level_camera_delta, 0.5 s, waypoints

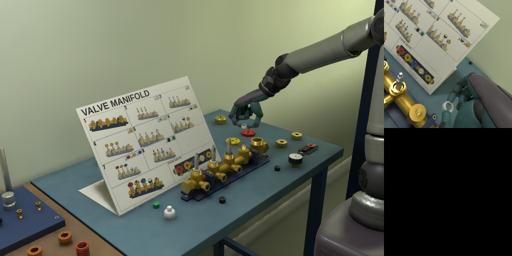R 161 512 1221, -6 99 -13, -90 0 44, 6, tips 18 31 106, 18 61 108, 7 44 66, -10 42 59, -21 41 54. Base. Camera 632, 0 38 92, 100 1 0

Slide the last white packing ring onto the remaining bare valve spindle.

R450471417500498501494t500501499i501496498m500501498r499500498l500500500 B500500500
